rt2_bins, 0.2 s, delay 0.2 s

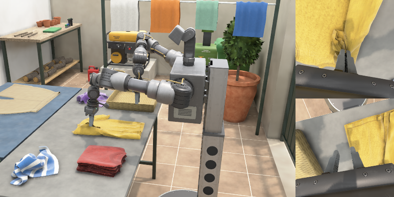R 373 -181 142, 0 9 -100, 0 100 9, 30. L 618 32 56, 11 5 -99, -1 100 5, 3. Base. Camera -21 1690 923, 16 -92 -37, -98 -18 1

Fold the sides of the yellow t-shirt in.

0 128 128 128 128 128 128 185 131 116 128 131 121 128 253 128 128 128
